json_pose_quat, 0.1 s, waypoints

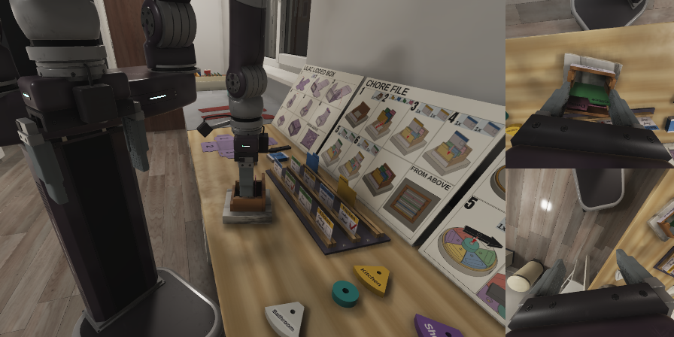R 322 -137 979, 0 0 -100, 0 100 0, 94. L 318 160 836, -1 0 -100, -61 79 0, 70. Base. Camera 665 -261 1140, -55 71 -44, 79 62 0
{"right": {"position": [0.322, -0.137, 0.979], "rotation": [0.001, 0.000, -1.000, 0.000], "gripper": 0.094}, "left": {"position": [0.318, 0.160, 0.836], "rotation": [0.002, 0.324, -0.946, -0.001], "gripper": 0.070}, "base": [0.000, 0.000, 0.000]}

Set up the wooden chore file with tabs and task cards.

{"right": {"position": [0.323, -0.137, 0.979]}, "left": {"rotation": [0.001, 0.325, -0.946, -0.003], "gripper": 0.080}, "base": [0.001, 0.000, -0.001]}
